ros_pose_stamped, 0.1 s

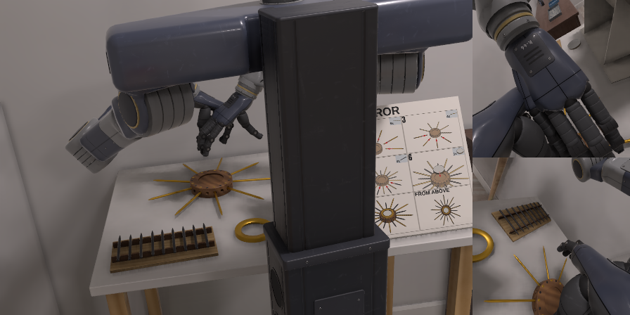R 468 19 954, 8 -1 -100, -23 97 -3, 96, tips 15 -31 111, 21 125 112, 4 125 112, -13 126 109, -29 120 90. L 522 47 962, -6 1 -100, -16 99 2, 29, tips 15 -15 125, 24 -60 126, 7 -59 126, -10 -40 66, -21 -39 59. Base. Camera -773 248 1479, 90 -17 -40, -22 -97 -9
right_pose: {position: {x: 0.4677, y: 0.0194, z: 0.9543}, orientation: {x: -0.115, y: 0.993, z: -0.010, w: 0.038}}
right_gripper: {position: 0.0960}
right_thumb: {thumb_x: 0.0146, thumb_y: -0.0312, thumb_z: 0.1111}
right_index: {index_x: 0.0211, index_y: 0.1250, index_z: 0.1115}
right_middle: {middle_x: 0.0043, middle_y: 0.1251, middle_z: 0.1123}
right_ring: {ring_x: -0.0127, ring_y: 0.1260, ring_z: 0.1090}
right_little: {little_x: -0.0291, little_y: 0.1198, little_z: 0.0895}
left_pose: {position: {x: 0.5225, y: 0.0466, z: 0.9618}, orientation: {x: 0.082, y: -0.996, z: -0.006, w: 0.031}}
left_gripper: {position: 0.0293}
left_thumb: {thumb_x: 0.0149, thumb_y: -0.0153, thumb_z: 0.1246}
left_index: {index_x: 0.0239, index_y: -0.0597, index_z: 0.1260}
left_middle: {middle_x: 0.0065, middle_y: -0.0595, middle_z: 0.1256}
left_ring: {ring_x: -0.0097, ring_y: -0.0399, ring_z: 0.0657}
left_little: {little_x: -0.0209, little_y: -0.0390, little_z: 0.0591}
base: {forward: 0.0000, left: 0.0000, turn_left: 0.000}

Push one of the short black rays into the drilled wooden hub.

right_pose: {position: {x: 0.4687, y: 0.0178, z: 0.9537}, orientation: {x: -0.113, y: 0.993, z: -0.009, w: 0.034}}
right_thumb: {thumb_x: 0.0148, thumb_y: -0.0313, thumb_z: 0.1110}
right_index: {index_x: 0.0211, index_y: 0.1252, index_z: 0.1115}
right_middle: {middle_x: 0.0043, middle_y: 0.1251, middle_z: 0.1122}
right_ring: {ring_x: -0.0126, ring_y: 0.1261, ring_z: 0.1089}
right_little: {little_x: -0.0295, little_y: 0.1205, little_z: 0.0885}
left_pose: {position: {x: 0.5217, y: 0.0453, z: 0.9631}, orientation: {x: 0.079, y: -0.997, z: -0.004, w: 0.027}}
left_gripper: {position: 0.0157}
left_thumb: {thumb_x: 0.0149, thumb_y: -0.0305, thumb_z: 0.1247}
left_index: {index_x: 0.0234, index_y: -0.0597, index_z: 0.1255}
left_middle: {middle_x: 0.0065, middle_y: -0.0593, middle_z: 0.1256}
left_ring: {ring_x: -0.0098, ring_y: -0.0400, ring_z: 0.0659}
left_little: {little_x: -0.0206, little_y: -0.0390, little_z: 0.0590}
base: {forward: 0.0001, left: -0.0002, turn_left: 0.000}
